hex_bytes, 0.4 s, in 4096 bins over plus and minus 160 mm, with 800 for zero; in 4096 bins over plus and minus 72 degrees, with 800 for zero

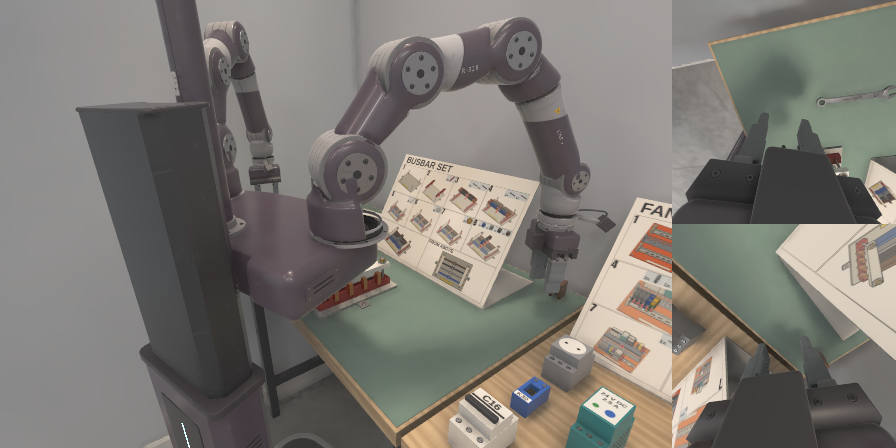R 415 423 662, -1 100 0, 0 0 100, 45. L -239 374 1115, 0 100 0, 98 0 19, 42. Base. Camera 1361, -2 38 92, 100 6 0

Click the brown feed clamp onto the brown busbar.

5659488798017FAA1F8418008008008008008008C4800800800
